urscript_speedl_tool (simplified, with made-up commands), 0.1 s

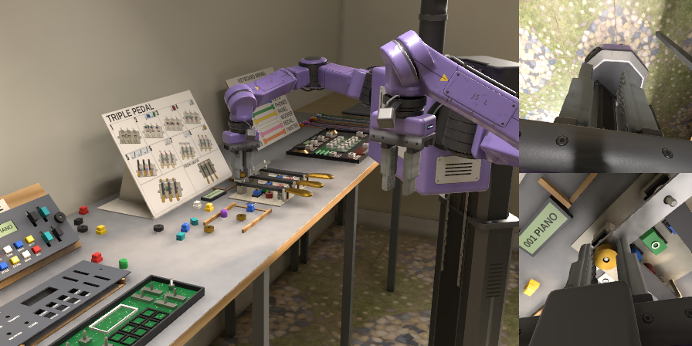R -53 530 1717, 0 100 0, 87 0 49, 25. L 235 332 1004, 0 100 0, -76 0 65, 27. Base. Camera 597, 0 30 96, 100 0 0

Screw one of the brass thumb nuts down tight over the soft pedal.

right: speedl(in_tool([0.003, 0.005, 0.001, -0.01, 0.00, 2.08]), a=5)
right: rq_move(218)
left: speedl(in_tool([0.000, 0.000, 0.000, 0.00, 0.00, 0.00]), a=5)
left: rq_move(181)
set_base([0.000, 0.000, 0.00])
